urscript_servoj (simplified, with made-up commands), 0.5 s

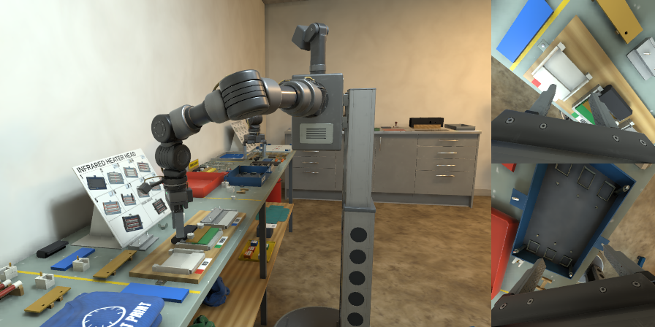R joints 113 65 -128 118 -71 0 9, 411 -443 148, 0 0 -100, -75 -66 0, 110. L joints 104 75 -124 97 -70 2 -35, 407 572 106, 0 -1 -100, 56 -83 0, 63. Torso joints 831. Base. Camera -12 1413 461, 24 -95 -18, -97 -24 -2
right: servoj([1.9725, 1.1266, -2.2351, 2.0678, -1.2309, 0.0074, 0.1618])
right: rq_move(0)
left: servoj([1.8233, 1.3136, -2.1575, 1.6971, -1.2246, 0.0271, -0.6061])
left: rq_move(110)
set_torso([0.831])
set_base([0.000, 0.000, 0.0000])

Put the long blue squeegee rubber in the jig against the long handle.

right: servoj([1.9725, 1.1263, -2.2352, 2.0668, -1.2308, 0.0075, 0.1614])
left: servoj([1.7815, 1.3034, -2.2090, 1.1615, -1.1875, 0.2138, -1.5165])
set_base([0.000, 0.000, 0.0005])
